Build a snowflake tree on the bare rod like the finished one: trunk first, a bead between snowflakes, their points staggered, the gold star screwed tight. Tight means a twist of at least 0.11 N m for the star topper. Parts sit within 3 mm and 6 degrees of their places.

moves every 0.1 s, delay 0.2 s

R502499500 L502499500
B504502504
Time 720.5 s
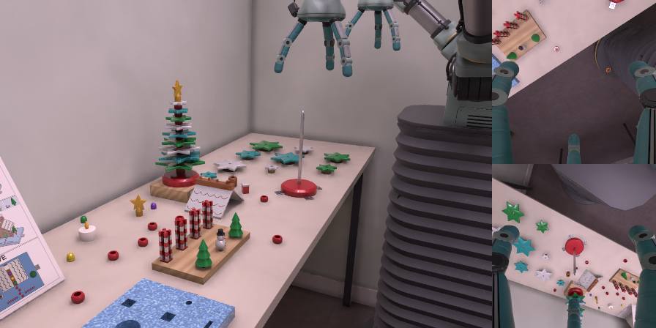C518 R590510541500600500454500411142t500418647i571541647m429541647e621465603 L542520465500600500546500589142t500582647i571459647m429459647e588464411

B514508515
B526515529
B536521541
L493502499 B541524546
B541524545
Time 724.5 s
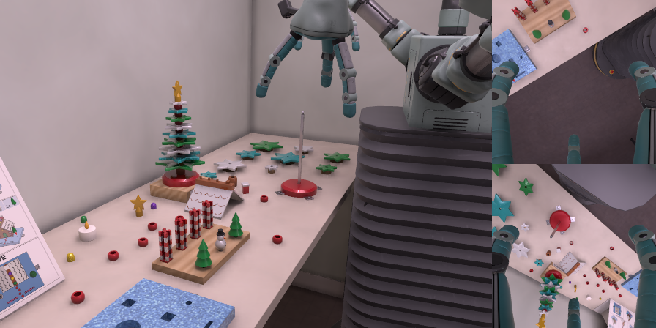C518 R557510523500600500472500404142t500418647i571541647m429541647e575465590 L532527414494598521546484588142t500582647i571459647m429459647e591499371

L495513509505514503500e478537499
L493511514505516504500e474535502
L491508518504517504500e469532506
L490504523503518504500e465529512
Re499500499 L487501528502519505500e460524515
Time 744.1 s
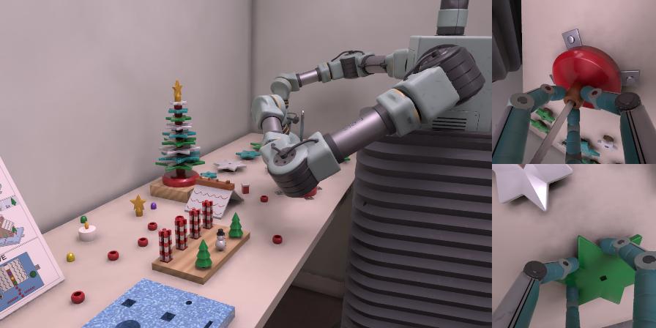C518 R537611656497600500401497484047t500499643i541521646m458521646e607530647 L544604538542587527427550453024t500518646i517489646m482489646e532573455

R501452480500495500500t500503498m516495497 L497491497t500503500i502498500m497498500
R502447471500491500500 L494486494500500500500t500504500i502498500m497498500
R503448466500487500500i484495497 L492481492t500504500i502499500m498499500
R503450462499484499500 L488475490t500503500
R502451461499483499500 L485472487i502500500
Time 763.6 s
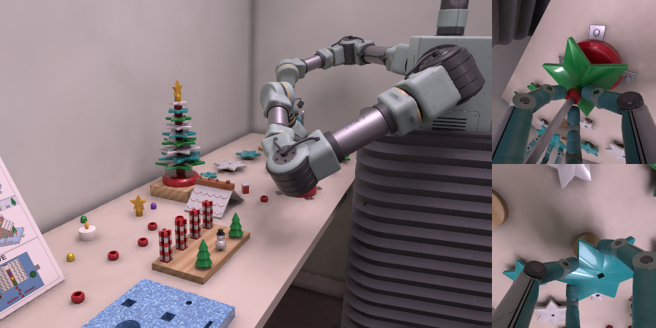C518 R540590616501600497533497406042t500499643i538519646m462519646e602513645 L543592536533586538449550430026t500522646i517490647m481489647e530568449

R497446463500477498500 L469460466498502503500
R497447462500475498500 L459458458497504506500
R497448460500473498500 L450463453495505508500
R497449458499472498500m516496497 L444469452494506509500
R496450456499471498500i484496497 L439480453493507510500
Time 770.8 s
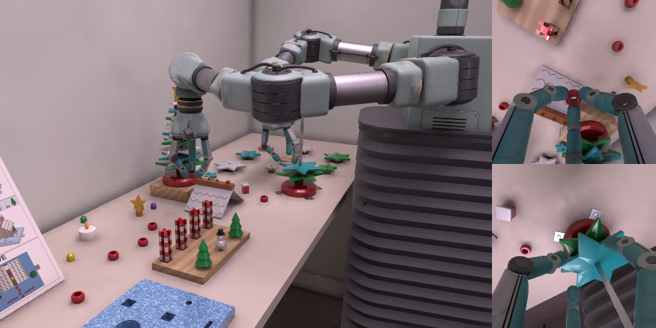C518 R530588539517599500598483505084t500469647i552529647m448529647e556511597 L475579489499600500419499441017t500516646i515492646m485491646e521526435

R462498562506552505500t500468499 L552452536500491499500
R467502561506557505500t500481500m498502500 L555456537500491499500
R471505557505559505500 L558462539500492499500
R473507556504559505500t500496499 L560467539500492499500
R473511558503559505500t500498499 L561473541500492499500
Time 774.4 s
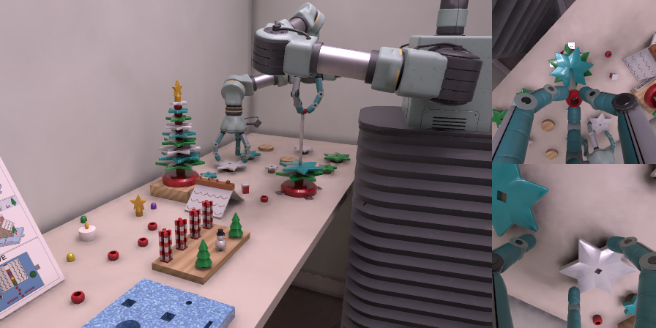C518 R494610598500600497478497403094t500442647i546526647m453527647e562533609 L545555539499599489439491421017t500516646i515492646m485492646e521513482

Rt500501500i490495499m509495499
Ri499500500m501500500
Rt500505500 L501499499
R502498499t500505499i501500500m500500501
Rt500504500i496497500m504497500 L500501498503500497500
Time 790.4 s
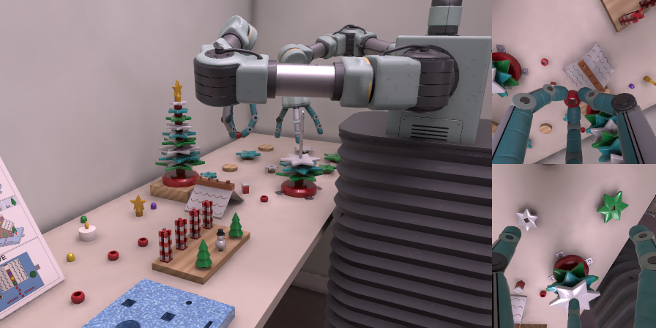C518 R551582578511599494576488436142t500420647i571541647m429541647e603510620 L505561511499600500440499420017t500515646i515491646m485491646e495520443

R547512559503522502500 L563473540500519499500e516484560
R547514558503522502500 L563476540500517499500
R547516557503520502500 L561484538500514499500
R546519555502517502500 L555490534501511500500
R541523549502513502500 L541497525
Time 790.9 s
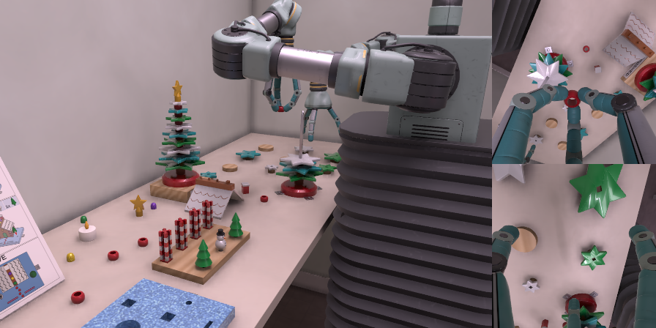C518 R572589607504600495549494413142t500418646i571541647m429541647e637516626 L534549531500600499419499441017t500515646i515491646m485491646e502511472

R534526541502510502500 L526500516501503500500
R522524527502506501500 L512501506
R512519513501503500500
R504510504 L501499498
hold
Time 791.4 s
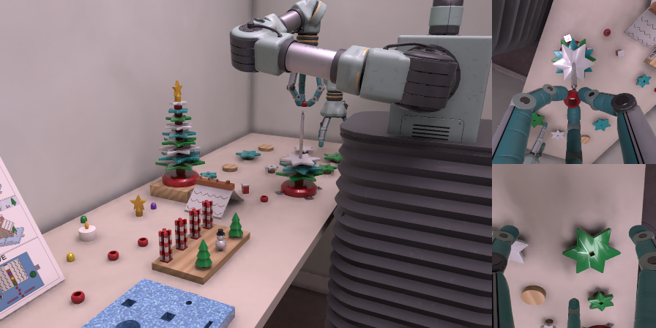C518 R586600625501600496536496407142t500418646i571541647m429541647e653523624 L546549539499600500416499446017t500515646i515491646m485491646e508511483

hold
hold
hold
hold
R500497497 L499499497
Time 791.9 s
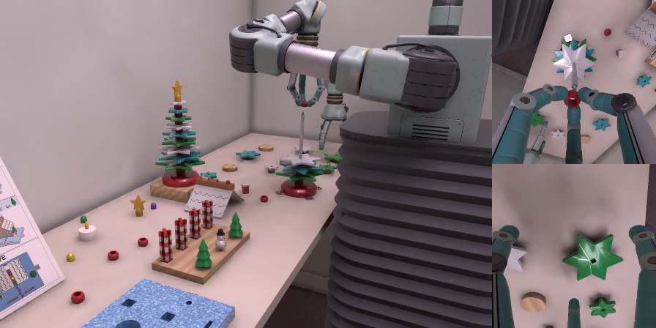C518 R586602626501600497535496407142t500418646i571541647m429541647e654523624 L546549539500600500416500446017t500515646i515491646m485491646e508511483

R499497497
hold
R500498498
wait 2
R501501499t500503500i498499500m502499500 L499502498498500497500
R501503499t500512500i490494500m509495500 L498505498497499495500t500493497m511505494
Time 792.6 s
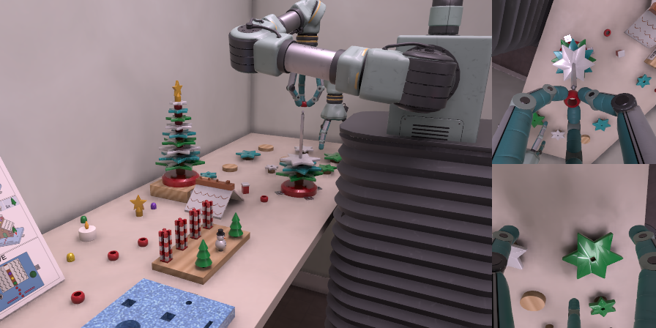C518 R586601625501600497535497407142t500418646i571541647m429541647e653523624 L545549538500600500416500446017t500515646i515491646m485491646e508511483

R501505499t500512500m510494500 L498508498497499496500
R500505499t500510500i491495499m509495499 L499508499
R501506499t500507500i491495499m509495499 L501508499
R501506499t500505500i491495500m509494500 L501509499
R501509498t500505500i490494500m510494500 L501510498
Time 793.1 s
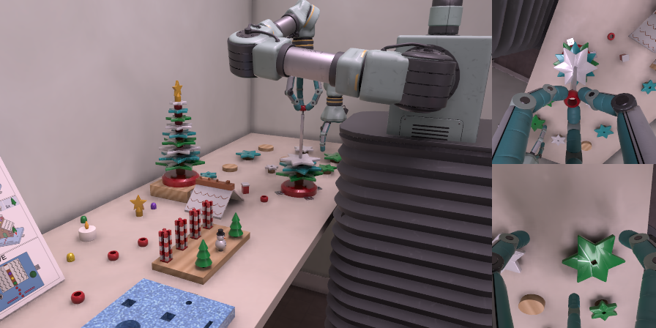C518 R586604625501600497535496407118t500433647i558533647m442534647e653524624 L545553538504600497416502446017t500515646i515492646m485491646e507514483

R500512498t500505500i490494500m511494500 L500510498
R501515499t500507500i490494500m510494500 L500507498
R501514499t500508500i496498500m504498500
R501509499t500508500i496498500m504497500
Rt500508500i496498500m503498500
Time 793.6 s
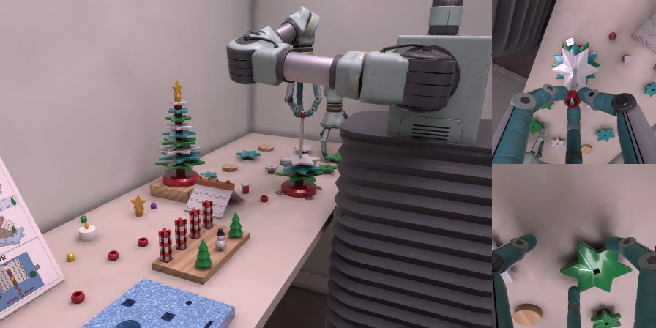C518 R586610625501600497535496407090t500443647i544526647m456525647e651525624 L545557538504600497416502446017t500515646i515492646m485491646e507518482

Rt500497500i498499500m502499500
Rt500501499i493496499m507496499 Li489504495m511505495
Rt500503500i499499500m501500500
Rt500505500
Rt500505500i498499500m502499500 L501499499500500499500
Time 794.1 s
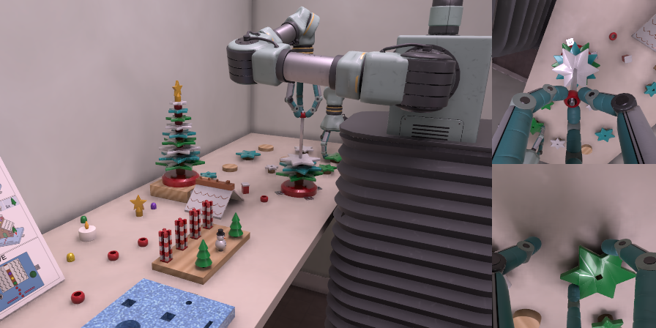C518 R586612625501600497535497407079t500448646i539523646m461522646e651525624 L545557538504600497416502446017t500515646i515491646m485491646e507518482

Rt500505500i496498500m504498500 L500501498503500495500
Rt500505500 L499504497506500491500
Rt500505500i496498500m504498500 L498509496509499486500
Rt500505500i496498500m504498500 L498511497511499483500e491550478
Rt500505500i496498500m504498500 L498513497512499480500
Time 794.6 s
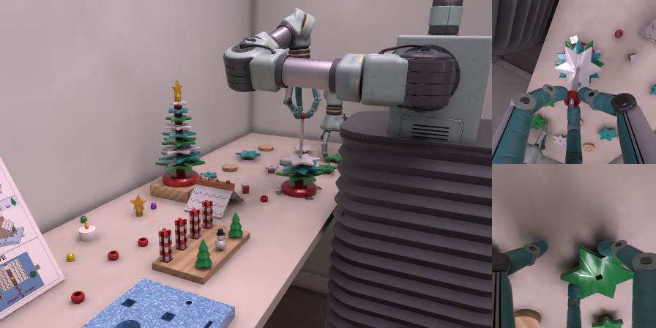C518 R586612625501600497535497407070t500455647i536521647m464521646e651525624 L545559538514599503417514446017t500514646i515491646m485491646e504525478

Rt500505500i496498500m504498500 L498513497512499480500
Rt500505500i499500500m500500501 L499515497512499479500
Rt500505500i500501500m500501500 L499515497512499480500
Rt500505500 L500518498511499483500t500496499i487505494m510508495
Rt500505500 L501521498508499488500
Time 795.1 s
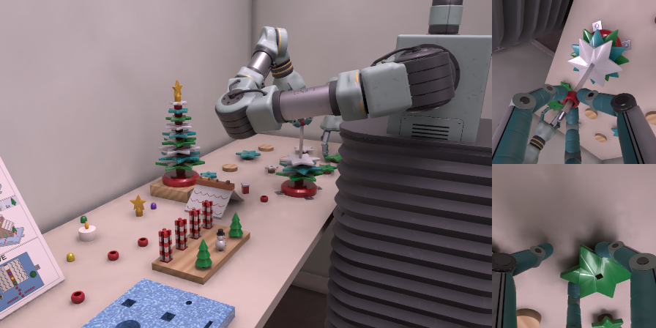C518 R586611625501600497535497407062t500463647i534520647m465520647e651525624 L544564538544587523428549451017t500513645i516491646m486488646e503550466

Rt500505500 L503525499501500498500i487504494m509511494
Rt500505500 L504528501495501507500
Rt500505500 L504533501494501509500
Rt500505500i500499500m500499500 L503536500496500506500
Rt500505500 L502533499t500497499i486503494m511510494
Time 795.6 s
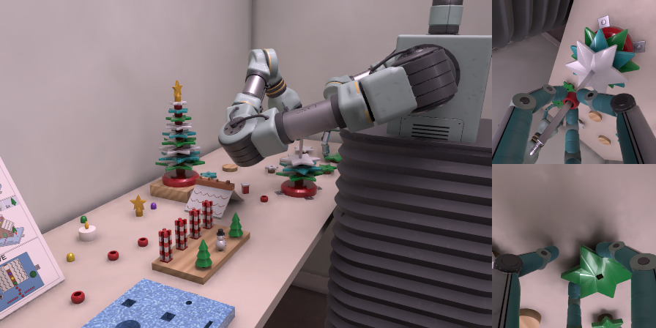C518 R586612625501600497535497407057t500471647i534520647m465521647e651525624 L544575538546585524429552452017t500513645i516491646m485489646e505558463

Rt500505500 L502524499
Rt500505500 L502514499
Rt500505500
Rt500505500
Rt500505500 Li486501494m510510494
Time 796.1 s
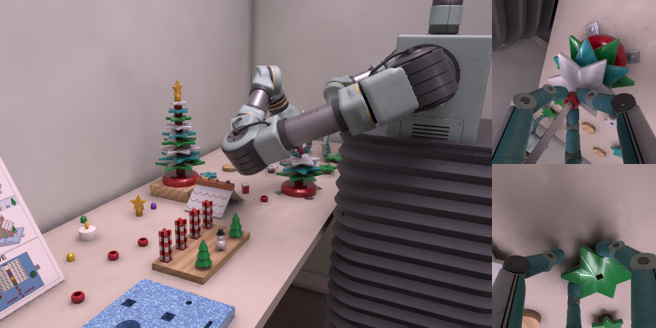C518 R586612625501600497535497407052t500479647i535520647m465520647e651525624 L544585538544587523429550451017t500513645i515491646m485489646e507563461

Rt500505500
Rt500505500
Rt500505500
Rt500505500
Rt500505500
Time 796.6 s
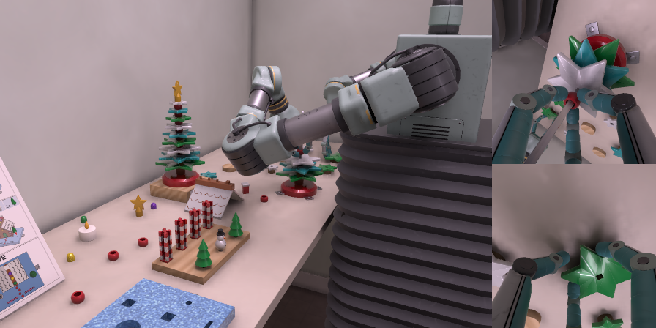C518 R586612625501600497535497407047t500487647i535520647m465520647e651525624 L544585538544587523429550451017t500513645i515491646m485489646e507563461

Rt500505500
Rt500505500
Rt500502500i498499500m502499500 Lm510511494
Rt500504498i493496499m507496499
Rt500507496i487493497m513493497
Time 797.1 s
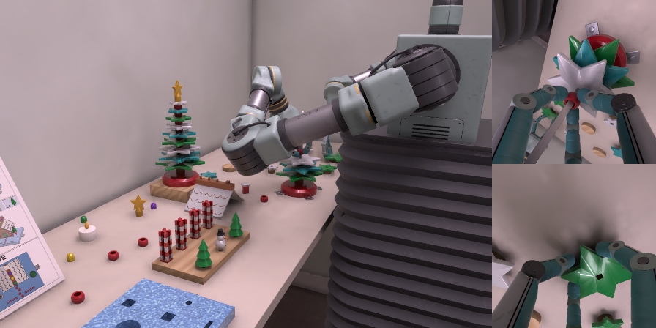C518 R586612625501600497535497407042t500494647i535520647m465520647e651525624 L544585538544587523429550451017t500513645i515491646m485489646e507563461

Rt500510494i483491495m517491495
Rt500508495
R500496499m516494495 L501500500t500498499i490502496m509508495
R500487498t500505497i484494495 L501499500t500499500i497501499m503503499
R499475497500499500500m516494495 L500498499t500501500i501500500m499500500
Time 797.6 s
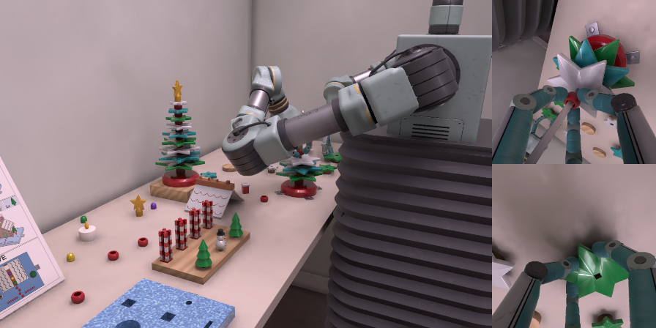C518 R586611625501600497535496407033t500499643i533516646m467516646e651525624 L544585538544587523429550451017t500514645i514490646m484490647e507563461

R494459489500497500500 L498495498t500502500i502499500m498499500
R488447480500494500500 L497492497t500503500i502498500m497499500
R483441471500489500500e488483502 L493485495t500504500i503497499m497498499e498497500
R480440466500486499500i483495495m517495495 L489478493t500509501i506496500m495497500e493487499
R479441463500483499500t500504498 L484472490t500508501i505497500m496498500
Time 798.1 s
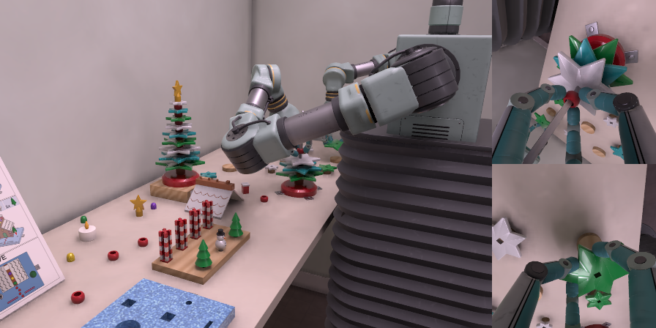C518 R583593619501600497542497409033t500499643i532516646m467516646e651521624 L543583537544587523429550451024t500517645i518489647m481488647e506562460

R478443461500481498500 L478469486i503499500m498499500
R477445459500479498500 L468472477499499501500t500503500
R475446457500477498500 L457477467498497502500
R474448456499475498500 L448484457496495502500t500501500
R474449455499474498500e453460491 L444491451494494503500
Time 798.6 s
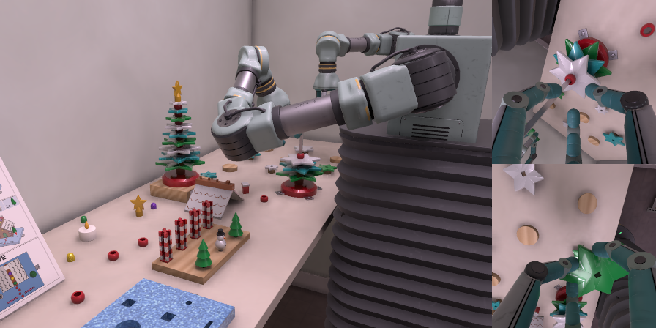C518 R572567601504600498568496427033t500499644i532516646m467516646e636508625 L530571529543587523429548449036t500526646i522487646m478487647e500551453

R473452453499473498500e452459487 L443498448493492504500
R472454452499473499500 L443503447492491506500
R471458450498474498500 L444507446492489506500
R470461448498475498500 L444509446491489507500
R468468445498477498500 L445512446491488508500
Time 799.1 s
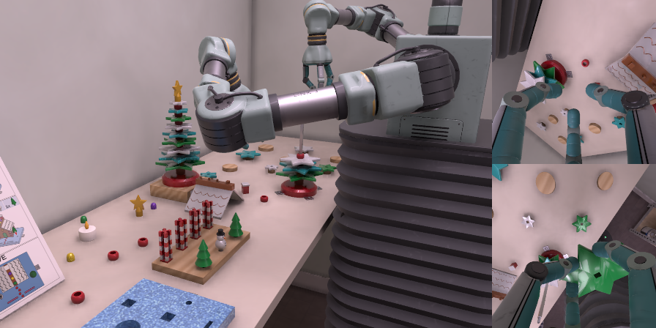C518 R560545579508600500593493463033t500499644i532516646m467516646e614490618 L503570504534592518434537435036t500526646i522487646m478487647e496540429

R467475442499478499500 L446514446491487508500
R466489441499480499500m517496495 L447516447491486509500
R466502441498482499500i483496495 L447517447491486509500e506495473
R469518447498486499500 L447518448492486509500e506499478
R474528455498489499500 L447519448493487509500
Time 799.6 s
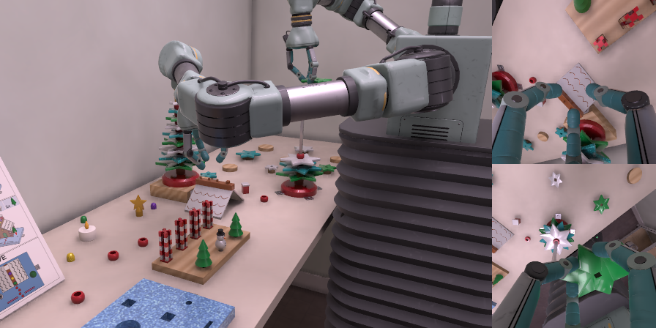C518 R544536552511599501599489497033t500499644i532516646m468516646e587480601 L477578478520598510446519418036t500526646i522487646m478487647e498535411

R482528469499493500500 L448521448494488509500
R489521481 L449523449494489508500
R496511491t500503498 L450525450495489507500
Ri482496495 L452527451496490507500
Rm518496495 L456530455497492506500
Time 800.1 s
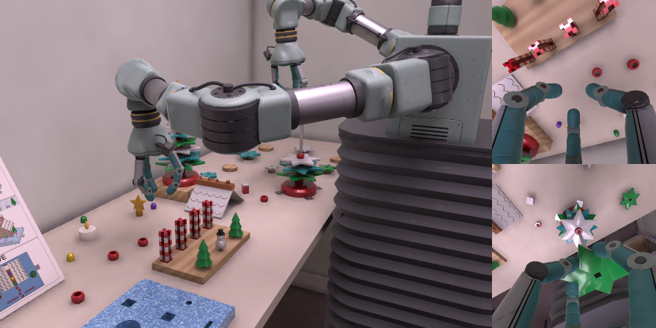C518 R535547537511599501599488508033t500499643i532516646m468516646e572485592 L452589453507600503462506408036t500526646i522487646m478487647e501535404

L463531462498495505500
L476527476498497503500
L487520488
L496511497
hold
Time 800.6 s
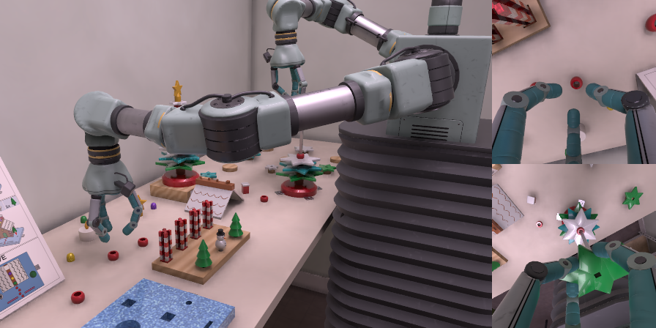C518 R535547537511599501599489508033t500499643i532516646m468516646e572485592 L436603437501600500470500405036t500526646i522487646m478487647e501540407

hold
L502498501500500501500
hold
hold
hold
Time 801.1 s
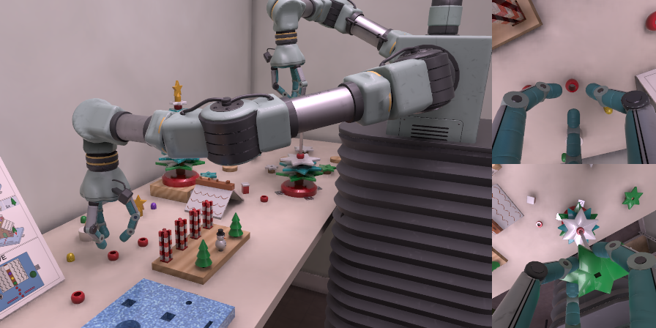C518 R536547537511599501599489508033t500499643i532516646m468516646e572485592 L436604436500600500470500405036t500526646i522487646m478487647e501541407

hold
R503499501 L502498502
R503500502 L503498503
hold
R502499502t500502499
L502498500
hold
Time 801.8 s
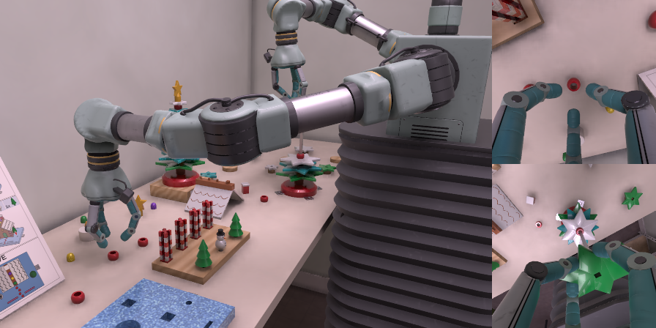C518 R536548538511599501599489508033t500499643i532516646m468516646e572486593 L436604437500600500470500405036t500526646i522487646m478487647e501541407

hold
R502504501 L502500500
R502509501500501500500 L502504500
R502512501501502500500 L502510500
R502512501 L502515501501500500500
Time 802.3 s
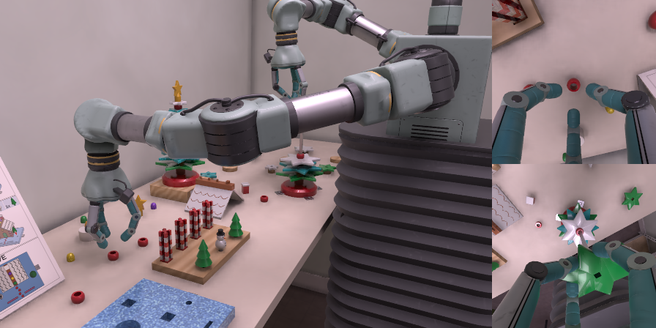C518 R536549538511599501599489508033t500499644i532516646m468516646e572487593 L436605437500600500470500405036t500526646i522487646m478487647e501541407

R502510501 L502516501
R502508501 L502514500
R502508501500501501500 L502510500
R502509500 L502507500
R502511500
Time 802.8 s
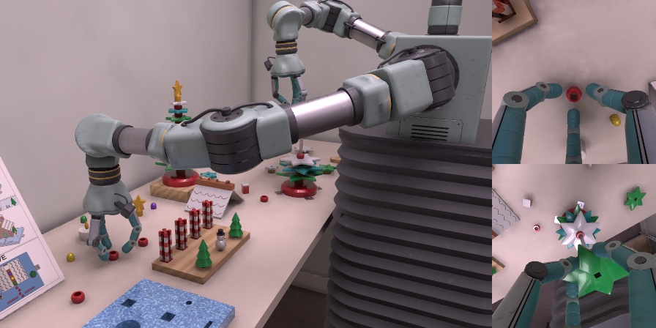C518 R536554538511599502599489506033t500499644i532516646m468516646e571490594 L436612437500600501470501405036t500526646i522487646m478487647e501545409

R501510500
R501506500m518497495
hold
R502500501
hold
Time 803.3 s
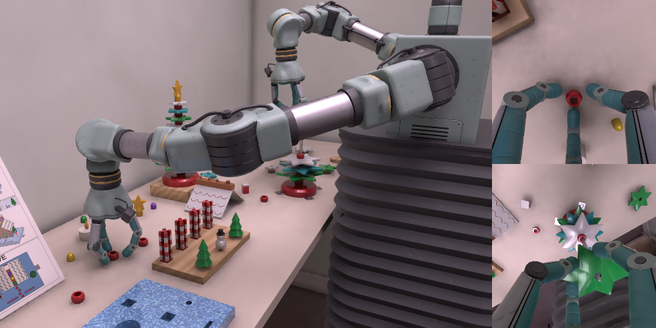C518 R536558538510599502599489505033t500499644i532516646m468516646e570492594 L436613437500600501470501405036t500526646i522487646m478487647e501546409

hold
R502508501500500498500t500502499i481496494 Lt500496500i497502500m504503500
R501518501500500496500
R501533501500500495500 Lt500495500i497502500m504503500
R501543500500500495500i482496495 L501498501t500496500i497502500m505503500
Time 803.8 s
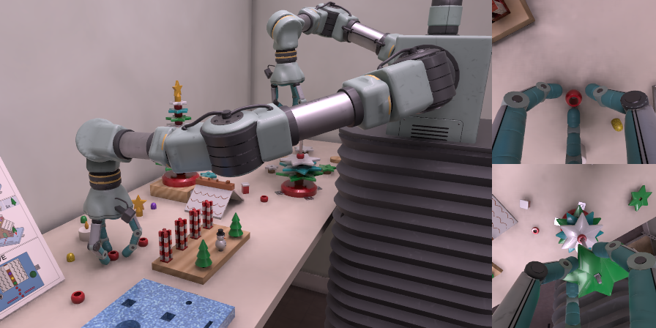C518 R536561538513599502599487505033t500498644i532516646m467516646e569494594 L437613437500600501470501405031t500523646i520488646m480488647e501546409

R502549500 Lt500496500i497502500m505503500
R502548501 Lt500496500i497502500m505503500
R502538501 Lt500496500i496502500m505503499
R502526500 Lt500495500i496502500m505503499
R502513500 Lt500498499i498502499m503502498
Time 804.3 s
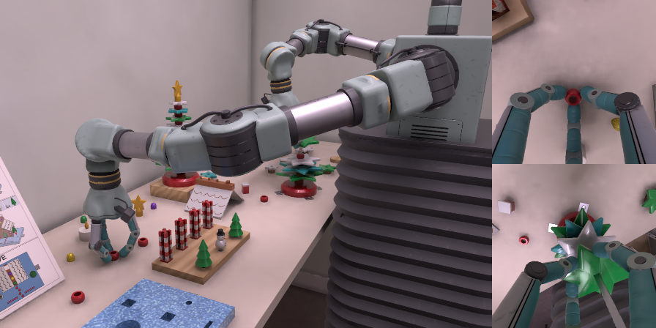C518 R536582538518598502598482505033t500498644i532516646m467516646e564508594 L436613437500600501470501405020t500518647i517490647m486492647e501546409

Lt500496497i494504496m507504496
R502500501i482497495m519497495 Lt500493496i489507494m511506494
Lt500492496m511506494
Li490505495
Rt500502499i487496496m513496496 L502497501
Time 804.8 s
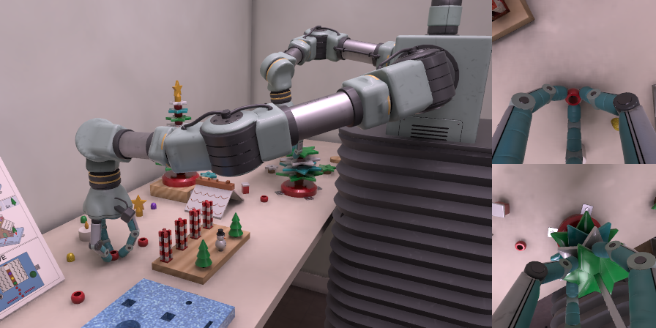C518 R536586538517598502598483505033t500498644i532516646m467516646e563510594 L436613437500600501470501405017t500517646i516491646m487493646e501546409

R502498501t500501500i495499499m505499499 L503488501m510505495
R501496500t500499500i501500500m499501500 L505478503i490506495
R501493500t500498500i502501500m498502500 L513466510500501501500
R500489500t500496500i503502500m498502500 L524460520500502500500
R499483500t500495500i503503500m497502500 L536457531500504500500
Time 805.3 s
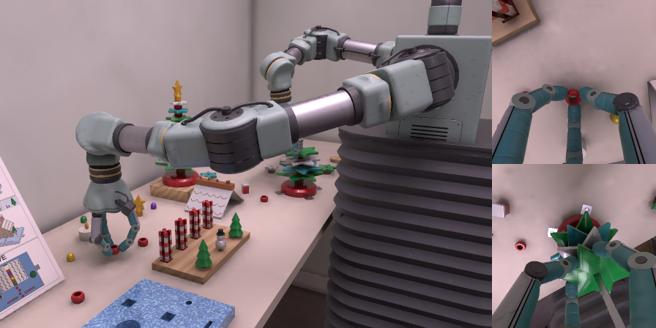C518 R536585538517598502598483505037t500497644i534516646m465516646e564510594 L438607438500600501470501405017t500516646i516491646m487493646e502543406

R496477501t500478501i509507500m491507500 L546456540500506500500
R490473504500502500500t500465502i515511500m485511500 L552458545500508500500
R484471511501506500500t500461502i521514500m480515500 L554459547500509499500
R485473527503516501500t500464501i523515500m477515500 L554462548500510499500
R489477544504527503500t500468500i522514500m478514500 L555463550500511499500
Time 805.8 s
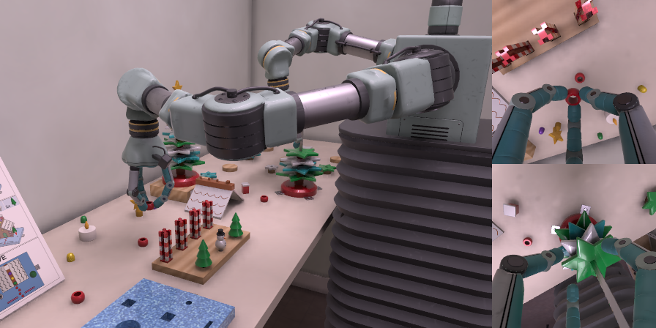C518 R532575539517598502598483502084t500463647i549527647m451527647e564503593 L457587456499600500460500408017t500516646i516491646m487493646e502535401

R497485562506540504500t500471500 L557464550500512499500e490491527
R502492571507550505500t500479500 L558465551500513499500
R504499571507556505500 L557466551500514499500
R503503566506557505500t500492499 L556468550500514499500
R501506560505557504500t500497499 L557469550500514499500m511504495
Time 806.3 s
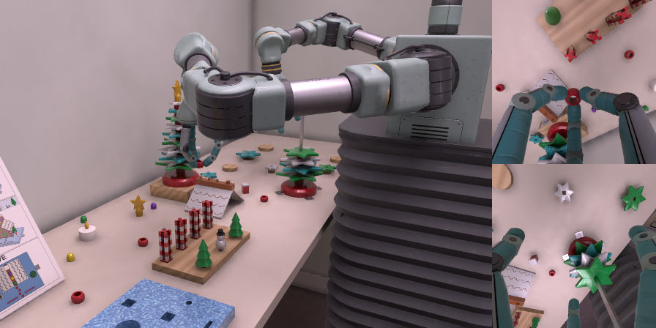C518 R529569566512599501580491440142t500421647i571541647m429541647e579501606 L483571480499600500443500418017t500516646i516491646m487493646e498529413

R499508556505557504500e515509512 L557470549500514499500e493477555
R497511554504558504500e519513513 L557471550500513500500
R495513554504558504500e516520512 L557472550500512500500
R493517555503558505500e511524510 L558474550500511499500
R489520556502558504500 L559476550500511499500
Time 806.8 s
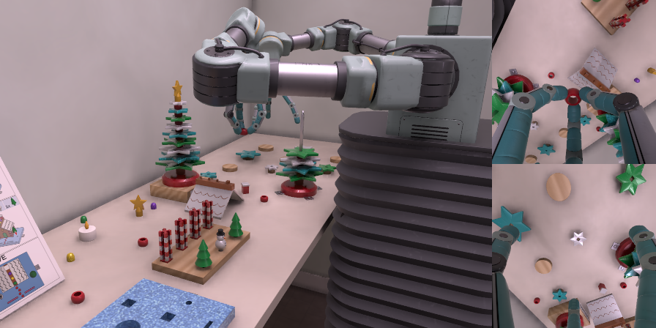C518 R527574594506600499498499400142t500419646i571541647m429541647e591507615 L508558504499600500427499432017t500516646i516491646m487493646e494520439

R484528557501557504500 L558479551500510499500
R481535556500555504500 L558482550501509500500
R481544548500548503500 L555488547501507500500
R483547535500539503500 L549493541501505500500
R489540519501524502500 L537498530
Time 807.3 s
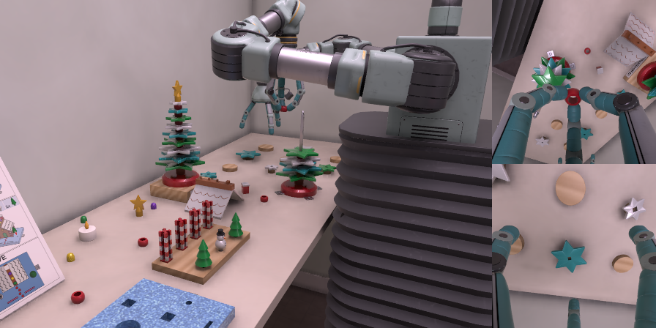C518 R519589620499600498420498440142t500419646i571541647m429541647e590520616 L535549529499600499417499444017t500516646i516491646m487493646e502512472

R494528507 L524500519501501499500
R497513500501502501500 L512500508
hold
R500499498
hold
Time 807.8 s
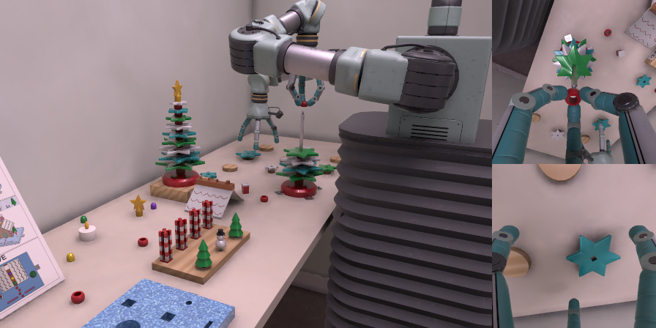C518 R515601626497600498409497458142t500419646i571541647m429541647e585529613 L546549539500600500416500446017t500516646i516491646m487493646e508512484

hold
hold
hold
R501498497 L500500497
R500497496 L499500496
Li489505495
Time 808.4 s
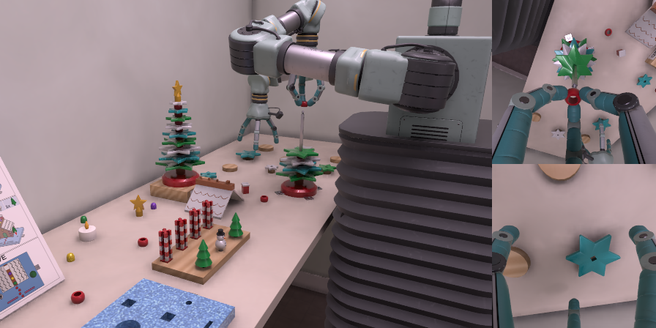C518 R515602626497600498409497458142t500419646i571541647m429541647e586529613 L546549539500600500416500446017t500516646i516491646m487493646e508512484

hold
R501498498
hold
hold
R501500499t500506500i496497500m505497500 L501501500497500501500
R501501498t500513500i490494500m511494500 L500504501496500502500
